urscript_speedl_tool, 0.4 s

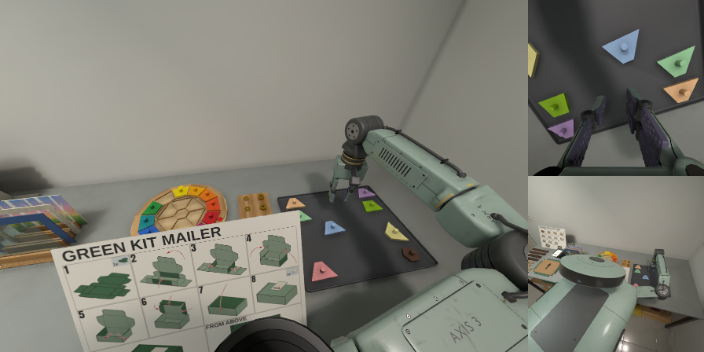R 260 465 453, -1 100 0, -98 -1 17, 34. Base. Camera 1348, 0 64 77, 100 0 0

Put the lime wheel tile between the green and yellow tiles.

speedl(in_tool([-0.042, -0.177, 0.010, -0.01, -0.01, -0.72]), a=5)
rq_move(184)
set_base([0.000, 0.000, 0.000])
